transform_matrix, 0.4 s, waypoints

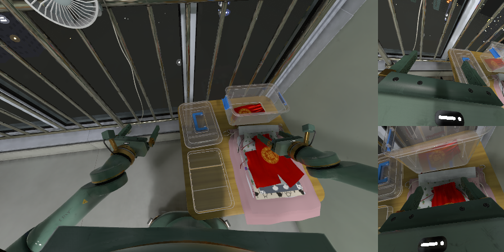R 521 -361 580, 76 13 -64, 17 -99 0, 93. L 505 190 652, 92 -12 -36, -9 -99 9, 110. Base. Camera 266 1 1090, 50 1 -87, 2 -100 0
right matrix: 0.629 0.172 0.758 0.521 0.111 -0.985 0.132 -0.361 0.769 0.001 -0.639 0.580; gripper: 0.093
left matrix: 0.371 -0.094 0.924 0.505 0.047 -0.992 -0.120 0.190 0.927 0.088 -0.364 0.652; gripper: 0.110
base: 0.000 0.000 0.000

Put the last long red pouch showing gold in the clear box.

right matrix: 0.622 0.237 0.747 0.536 0.152 -0.972 0.182 -0.361 0.769 0.000 -0.640 0.518
